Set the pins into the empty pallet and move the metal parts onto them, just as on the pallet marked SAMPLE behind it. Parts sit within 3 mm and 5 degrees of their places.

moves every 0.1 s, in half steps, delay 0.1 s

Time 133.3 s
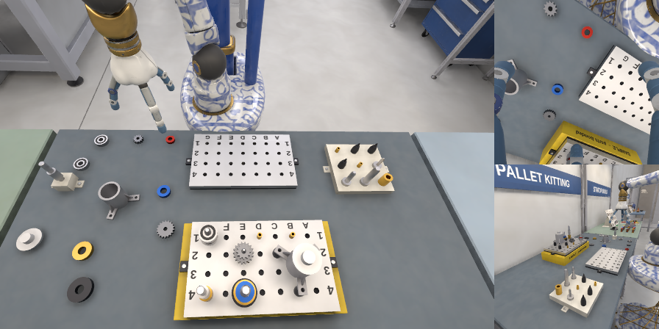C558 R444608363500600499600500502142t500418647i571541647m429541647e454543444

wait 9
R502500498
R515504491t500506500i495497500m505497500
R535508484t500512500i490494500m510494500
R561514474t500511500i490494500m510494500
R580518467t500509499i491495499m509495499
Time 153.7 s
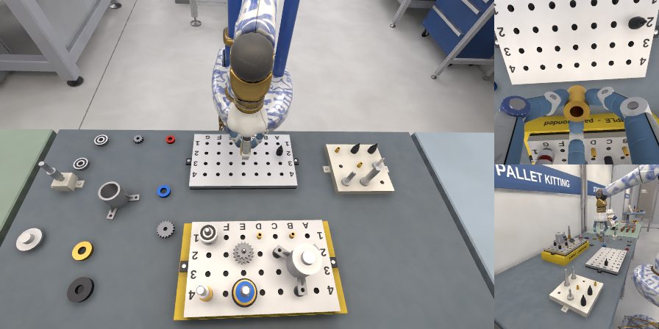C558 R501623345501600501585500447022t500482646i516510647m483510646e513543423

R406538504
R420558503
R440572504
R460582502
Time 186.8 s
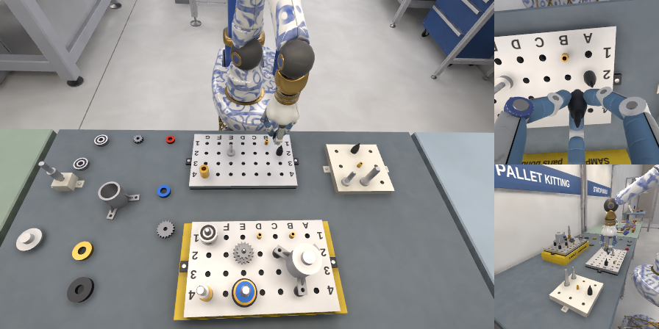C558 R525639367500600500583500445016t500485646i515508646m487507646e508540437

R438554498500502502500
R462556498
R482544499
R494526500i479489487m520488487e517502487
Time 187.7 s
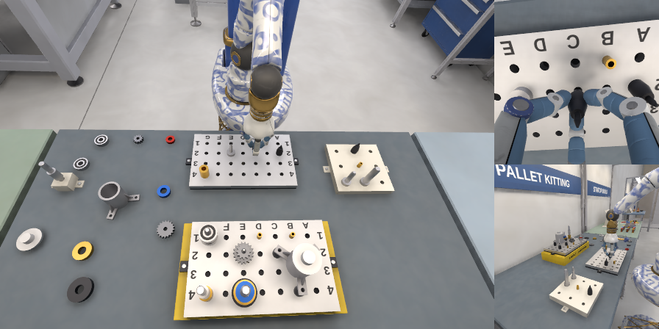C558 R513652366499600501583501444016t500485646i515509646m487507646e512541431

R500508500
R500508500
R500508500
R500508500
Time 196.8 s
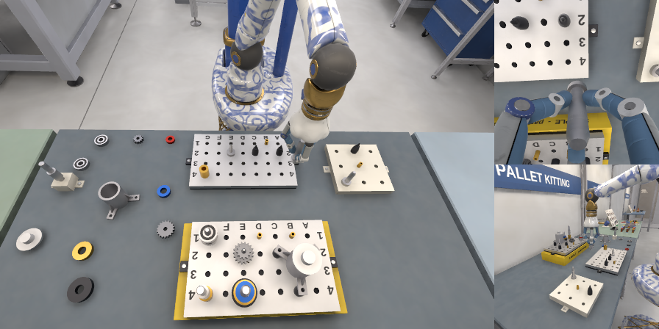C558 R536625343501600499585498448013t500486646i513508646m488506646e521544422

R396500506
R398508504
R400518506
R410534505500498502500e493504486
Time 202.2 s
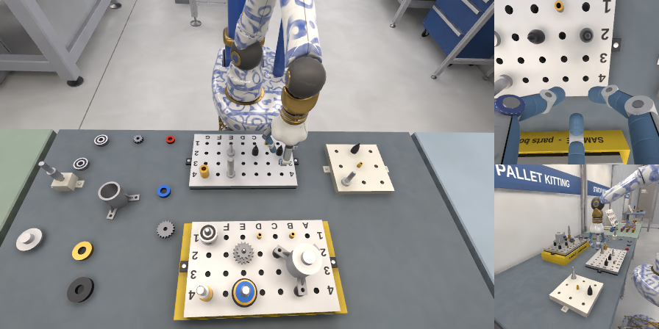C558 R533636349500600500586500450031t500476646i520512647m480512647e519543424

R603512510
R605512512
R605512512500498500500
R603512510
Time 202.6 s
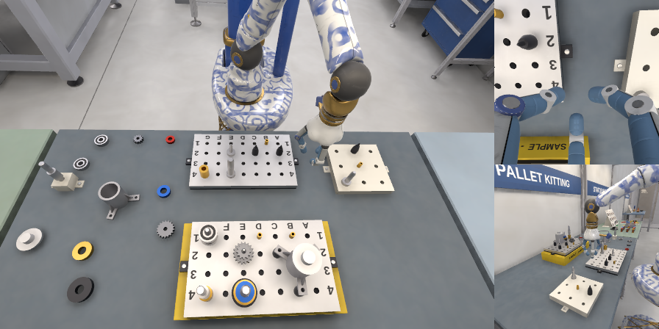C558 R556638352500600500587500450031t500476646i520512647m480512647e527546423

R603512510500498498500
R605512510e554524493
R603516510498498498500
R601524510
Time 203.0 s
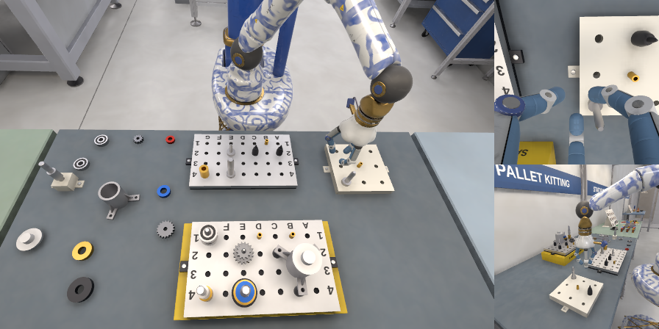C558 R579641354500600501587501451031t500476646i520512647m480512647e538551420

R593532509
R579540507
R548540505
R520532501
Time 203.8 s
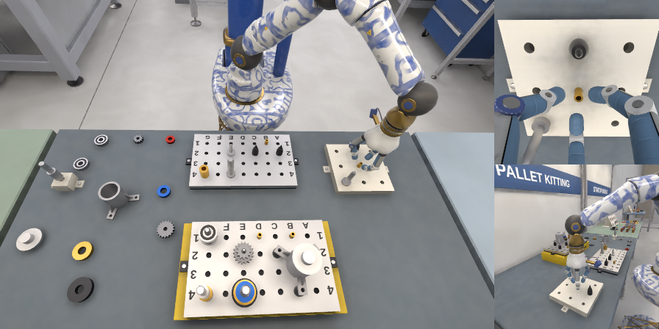C558 R599652357500600500588501452031t500476646i520512647m480512647e552560416

hold
R500510498500498498500
R502522496
R502526498
R500520500
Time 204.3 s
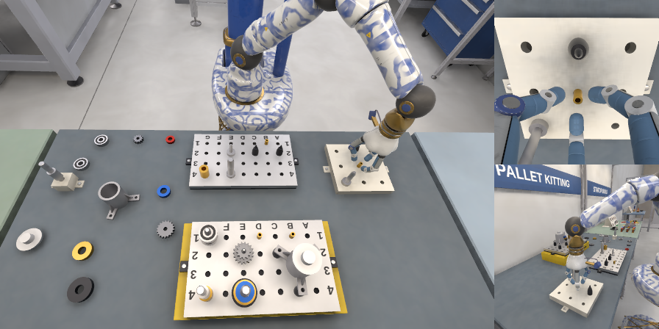C558 R599654356500600500588500452031t500476646i520512647m480512647e553561416

R500510500
hold
hold
hold
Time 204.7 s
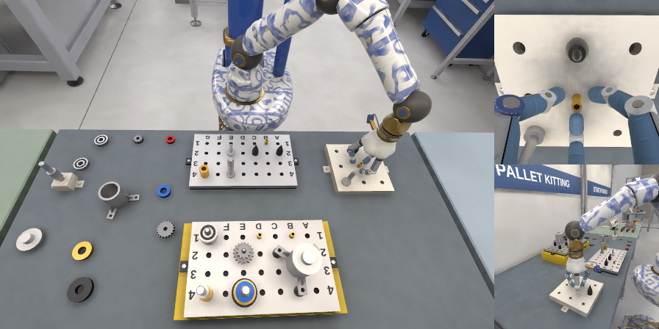C558 R599657356500600500588500452031t500476646i520512647m480512647e554562415

R498500500t500504501i495497500m505498500
hold
Rt500505500i495497499m505497500
Rt500506500i495497500m505497500
Rt500506500i495497500m504497500
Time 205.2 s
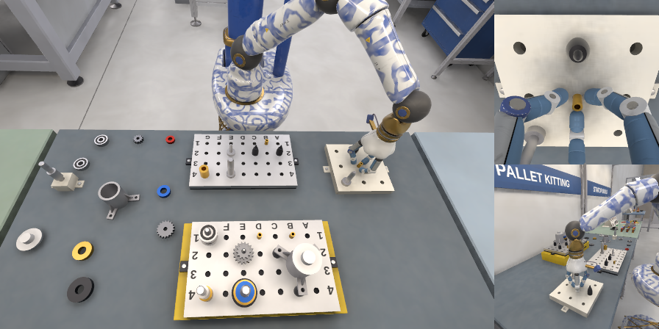C558 R599657356500600500588500452021t500481647i516509647m484509647e554562415

Rt500505500m505497500
Rt500506500i495497500m505497500
Rt500506500i495497500m505497500
Rt500501499i498498499m502499499
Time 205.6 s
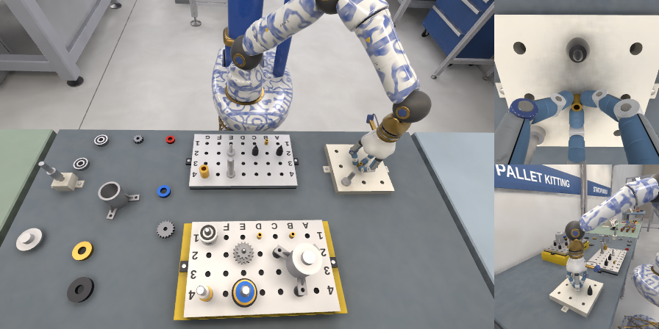C558 R599657356500600500588500452010t500488647i511507648m489506647e554562415

Rt500504497i493495495m507496496
Rt500509494i488493491m512493492
Rt500512494i485492491m514492491
R500492500i486493492
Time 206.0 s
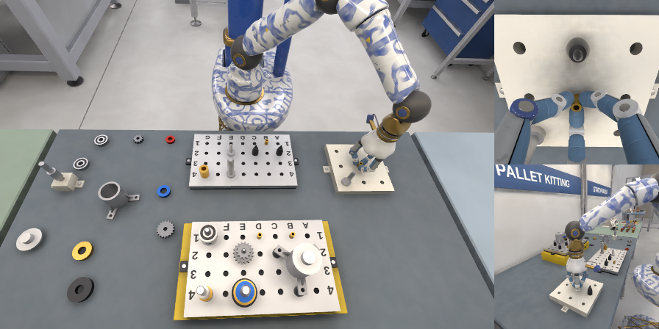C558 R599657356500600500588500452007t500488646i510506646m490506647e554562415

R500478500
R500462500t500510495
R496448500
R480442505
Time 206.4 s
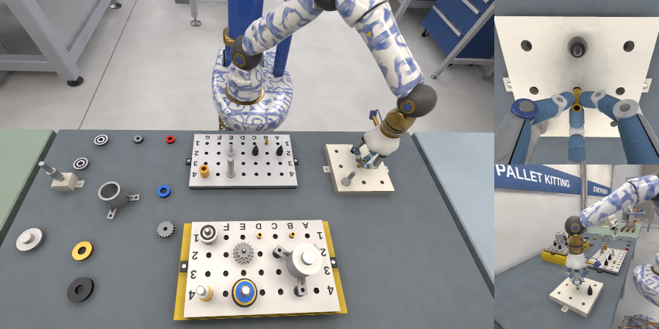C558 R599651356500600500588500453007t500489646i510506646m490506646e552561416

R453440511e464464528
R427448516498498500500
R407462519
R397478522498500502500
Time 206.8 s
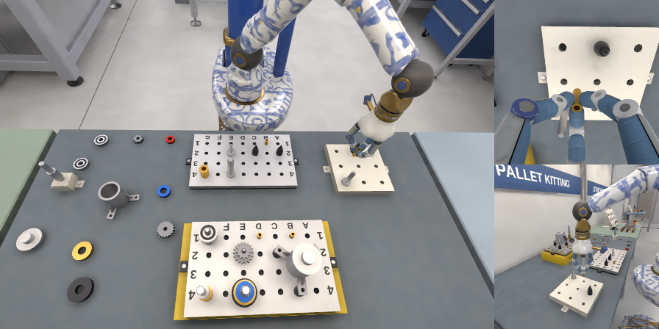C558 R587640358501600499588498453007t500489646i510506646m490506646e544553421

R393490524498500502500
R393496526498498502500
R393498524498498502500
R393500524498498500500
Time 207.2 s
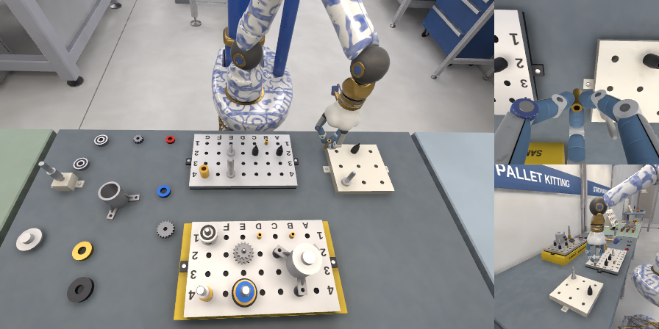C558 R564638363501600497589497454007t500489646i510506646m490506646e528544429

R391500524496498500500
R391498524
R393498524498500502500
R393500524498500502500
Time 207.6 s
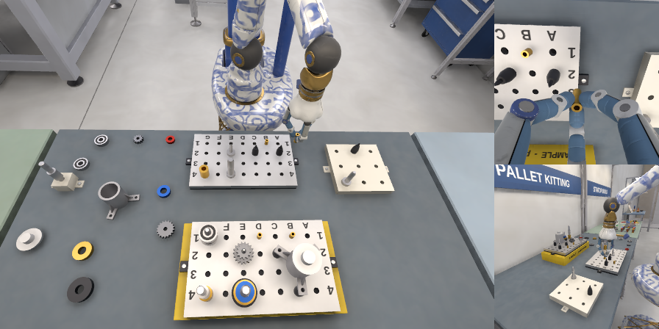C558 R541638368502600494589495455007t500489646i510506646m490506646e510540437

R393502524496498502500
R393508524e432506542
R395518524498500502500
R405532522498500502500
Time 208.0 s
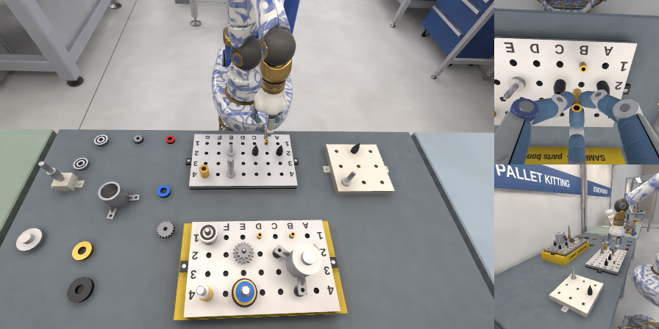C558 R518639373502600491589494455007t500489646i510506646m490506646e495540447

R425548516
R451552511
R474544506
R490528503
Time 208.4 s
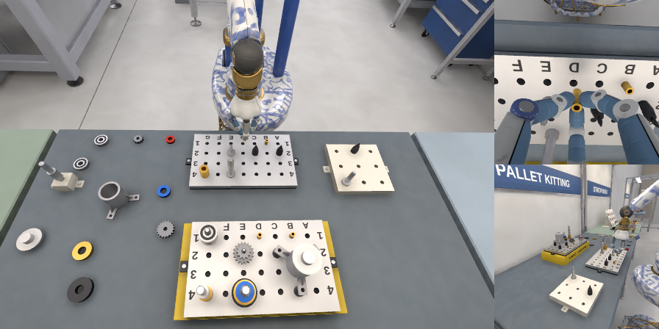C558 R504649376502600490589494455007t500489646i510506646m490506646e491541449

R498512502
R500502500
hold
hold
R500506498496500502500
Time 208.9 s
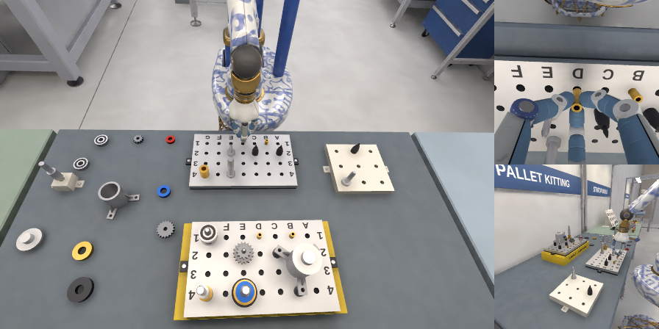C558 R503651377501600490589495455007t500489646i510506646m490506646e493540447

R500512498494500502500
R502510498
R500506500
hold
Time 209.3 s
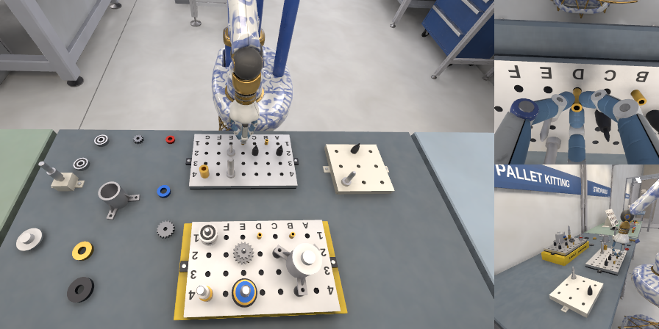C558 R503653376500599488589495456007t500489646i510506646m490506646e494540447

R500502502
R500502502502500500500
R500502500504500502500
R500504498508500502500
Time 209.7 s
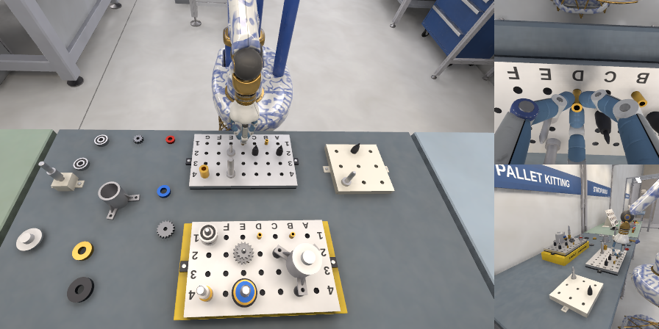C558 R503654376500599488589495456007t500489646i510506646m491506646e494540446

R500506496510500501500
R500508494512500501500
R500512494510500501500
R500516494506500500500m511492494
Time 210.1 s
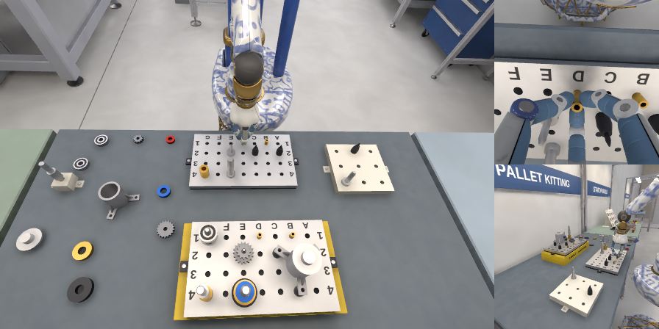C558 R503654376499600495589499455006t500489646i511506646m492505645e500540441

R500516498m509493495
R500512500i486490491m507495496
R498508500t500510495i488489492m506498497
Rt500509495i490490493m505499498
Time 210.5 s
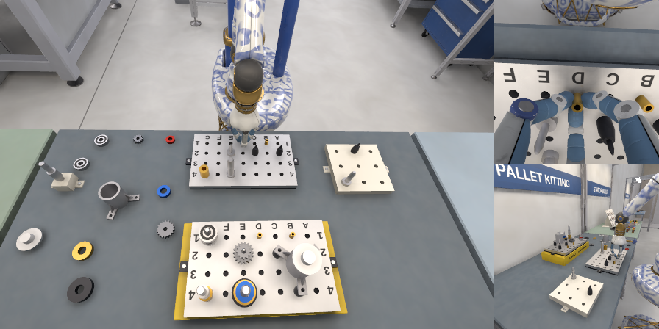C558 R503657375499600498589500455006t500488647i510508647m493503645e504540437

Rt500510495i490489493m507498497
Rt500511494i488487491m508497496
Rt500509495i490488493m506498497
R500498500t501511495i489487492m508497496
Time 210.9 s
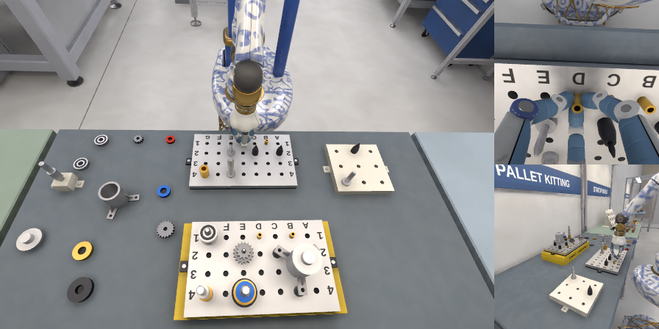C558 R503657375499600498589500455006t500488646i510508647m492504645e505540437

R500490500t501511494i488486491m509496495
R500484500
R500480502i488486491m508497496
R500484500
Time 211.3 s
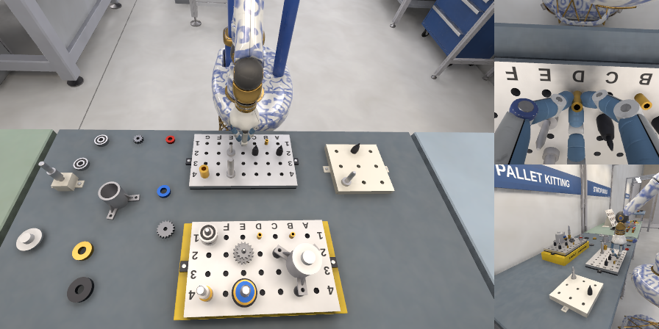C558 R503655375499600498589500455006t500488647i510507647m493503645e503540438

R500490498
Rt501512494m507498497
hold
hold
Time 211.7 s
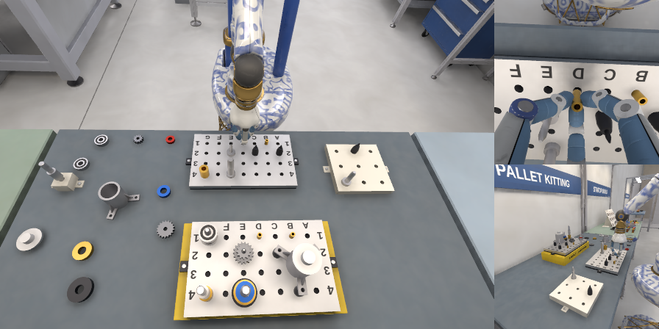C558 R503653375499600498589500455006t500488647i511507647m493504645e501540440

R500504500506500498500t501512494i487486490m506498497
R500508498510498495500
R500510496
hold
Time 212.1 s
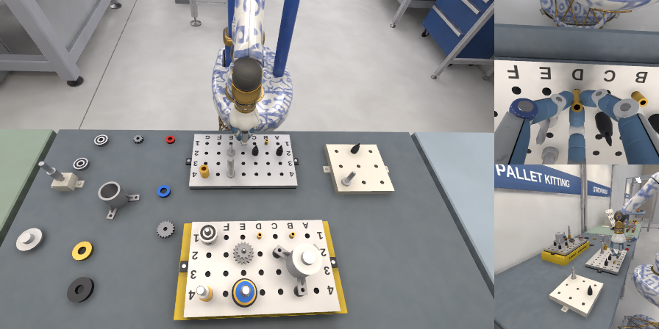C558 R503655375501600502590500456006t500488647i511506647m493504645e504540437

R498502502t501512494m505498498
R500502502
R500502502502500500500
R500502502504502500500
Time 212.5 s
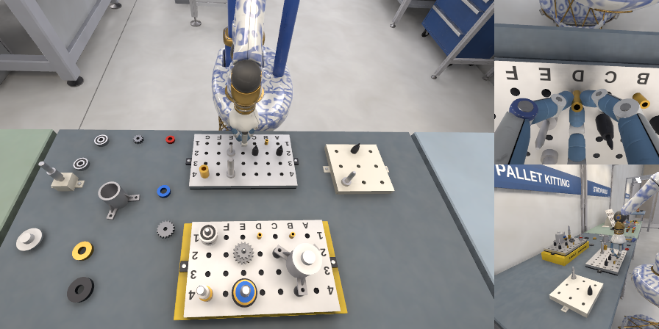C558 R503655375501600502590500456006t500488647i511506647m493504645e506540436

R500504498508502500500t501512493m504498498
R500504496510500501500
R500506496512500501500t501512494i486486490e544508465
R500508496510500499500t501512494m503499499
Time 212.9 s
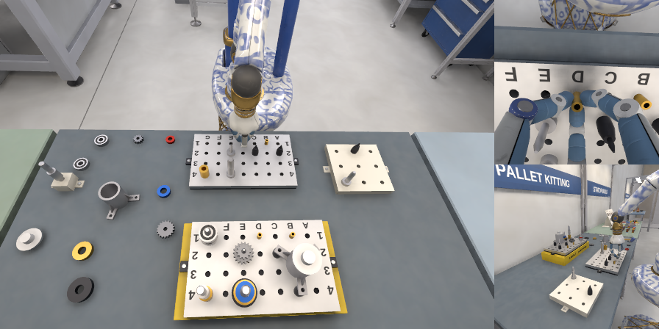C558 R503656375500600508590503456006t500488646i511506647m493504645e510541432

R500508496506500500500
R498506498t501512494
Rt501512494
Rt501509496i490490493m501499499
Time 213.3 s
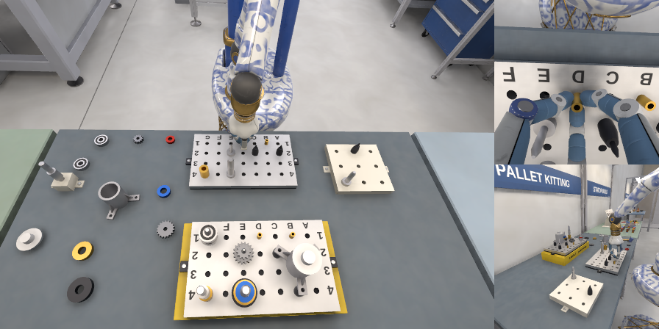C558 R503658374501599512590505456006t500488646i511506647m493505646e516542427

R500500500t501509496
Rt501510495
Rt501510495i488489492
hold
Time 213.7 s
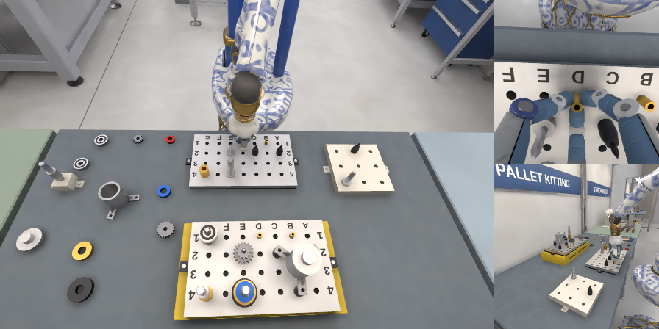C558 R503658374501599512590505456007t500488647i511506647m492505645e516542427

Rt501507496i491492494
Rt500502499i497497498m501500500
Rt500499500i501500500m499500500
Rt500499500i501500500m499501500
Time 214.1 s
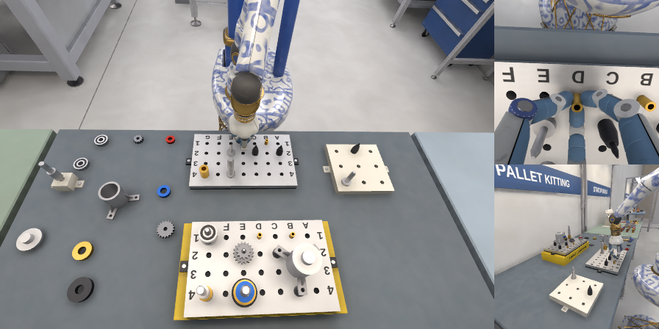C558 R503658374501599512590505456008t500487647i512507647m492505646e516542427

Rt500498500i502500500m498501500
Rt500498500i502501500m497502500
Rt500494499i505502499m494503500
Rt500495500m493504501
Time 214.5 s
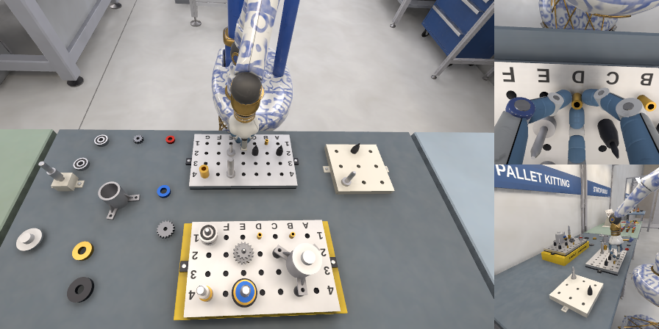C558 R503658374501599512590505456013t500484647i514508647m490506645e516542427

Rt500496500m494503501
Rm496502501
Rm496502501
Rm496502501
Rm496502502
Rm496503502
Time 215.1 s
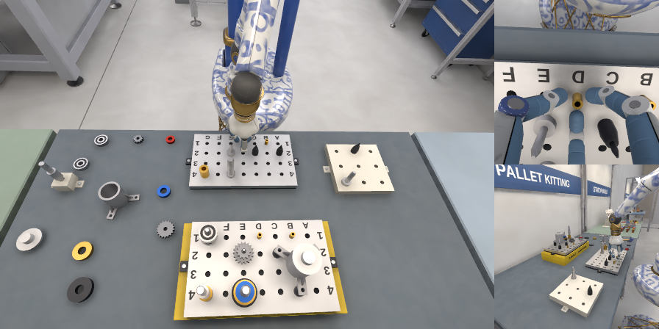C558 R503658375501599512590505456024t500480647i518510647m484509646e516542427

Rm496503502
R500498500t500497500i502502500m493504502
R500486500t500495500i504503500m490506502
R504468500t500496500m491505501
R514446499m498501500
R530434498m502499499
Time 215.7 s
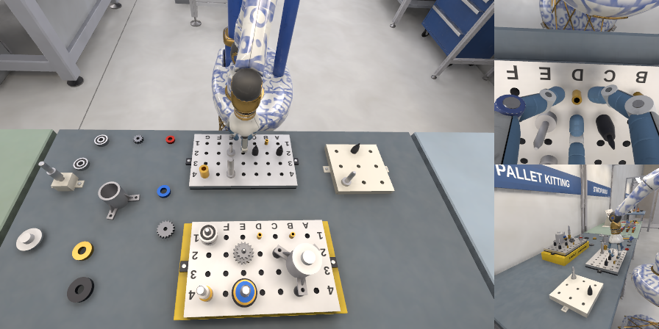C558 R503654374501599512590505456035t500475647i521512647m476514648e513541430

R556436497500500500500m503498499
R582448495498500500500
R598466496498502500500
R604482498498502500500
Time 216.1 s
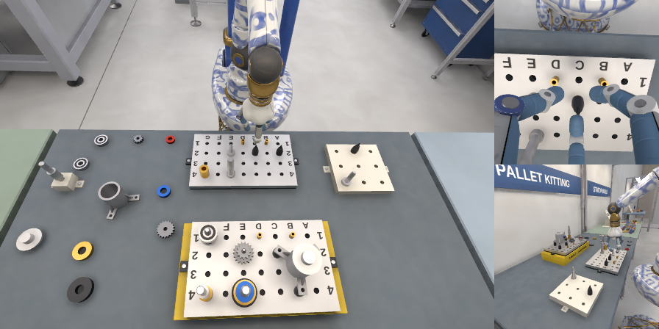C558 R515641374500599511590504456035t500475647i522513647m477513647e505540438

R608492496496500500500
R610498496496500500500
R608502496496502498500
R608502496496502498500
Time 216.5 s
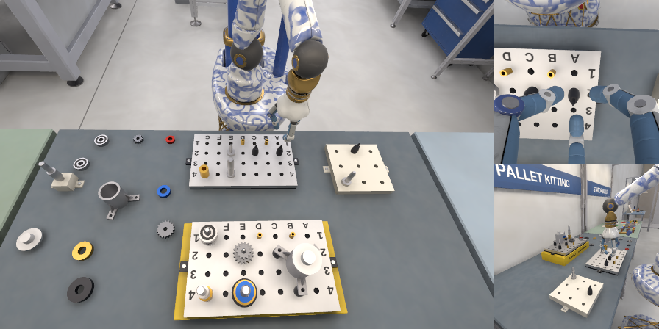C558 R538638373499600508589505455035t500475647i522513647m478513647e512540436

R608500496494502498500
R610502496494502498500e566514492
R610502496496502498500e572520494
R608502496496502498500e570522492
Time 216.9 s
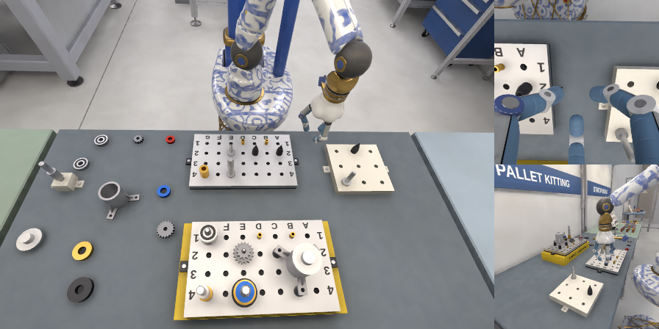C558 R561638372499600505588503453035t500475647i522513647m478513647e525543433

R608504496496500498500
R608508496496500498500
R602516494496502498500
R590524495496502498500
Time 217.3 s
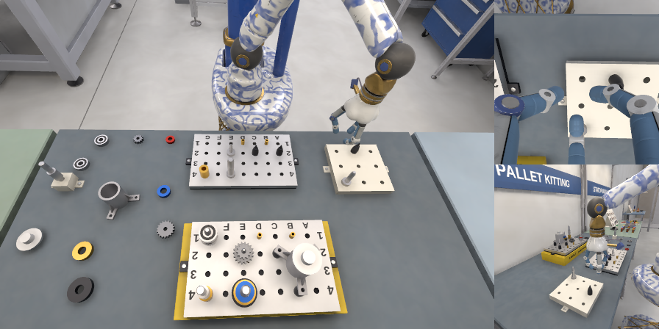C558 R585639372499600502588502453035t500475647i522513647m478513647e540548431

R560528498
R530528498
R512518499
hold
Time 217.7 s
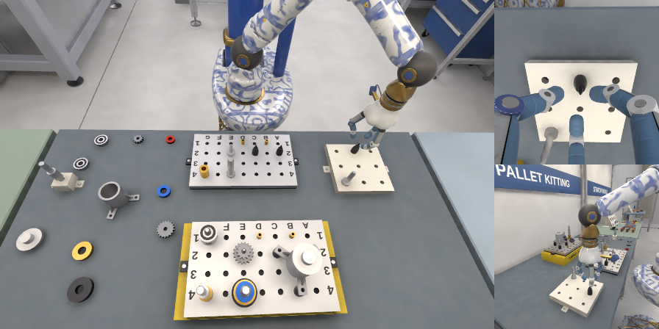C558 R598644371499600501588501452035t500475647i522513647m478513647e550554429

R500502500
hold
R500502500
R500514500
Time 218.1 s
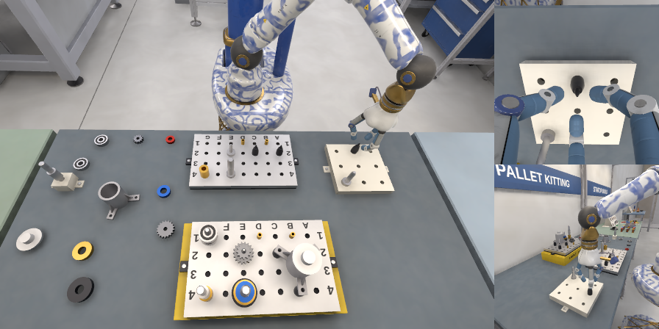C558 R599645371500600501588501452035t500475647i522513647m478513647e550554429

R500530500
R498544500498498498500e516512501
R498550500e516514499
R500540500e514510495
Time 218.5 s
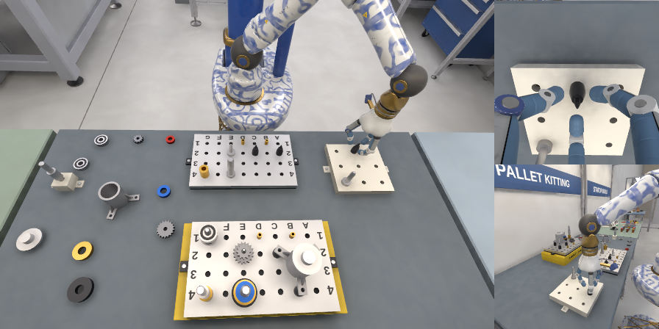C558 R599652371500600500588500453035t500475647i522513647m478513647e552556429

R500526500
R498512502
hold
hold
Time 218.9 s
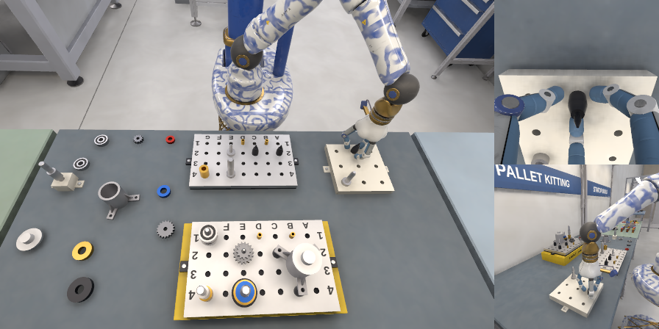C558 R599658371500600500588499453035t500475647i522513647m478513647e554557428

hold
Rt500505500i496497500m504498500
hold
Rt500505500i496497500m504498500
Rt500505500i495498500m504498500
Rt500505500i495498500m504498500
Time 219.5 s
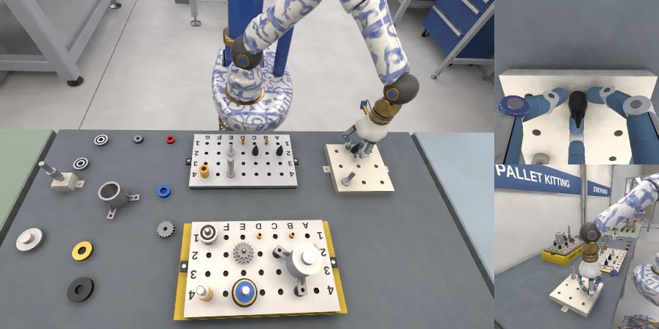C558 R599658371500600500588499453026t500480647i518510647m481511647e554557428

Rt500505500i495498500m504497500
Rt500501500i499500500m504497500
R500500498t500501499i498499499m501499499
Rt500508497i490494495m508495496
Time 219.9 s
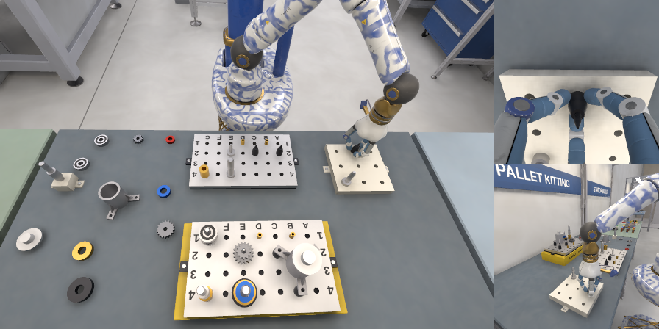C558 R599657371501600500588499453019t500483647i516509648m485509647e554557428

Rt500513494i483490491m514492492
R500492500t500514493i483490490m515492491
R500480500m514492492
R498466498t500512494
